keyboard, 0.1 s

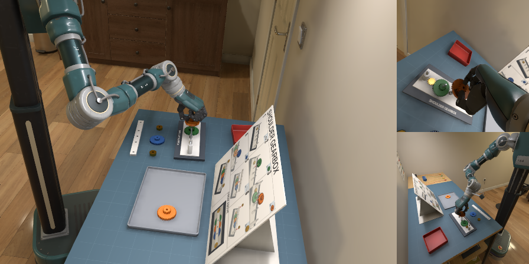R 25 712 1100, 1 100 0, 100 -1 -3, 6, tips 18 32 106, 18 62 108, 6 43 65, -10 41 58, -21 41 53. Base. Camera 801, 4 57 82, 100 -7 0

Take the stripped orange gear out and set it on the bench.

> a14 r4 w17 x6 ring -1 1 -1
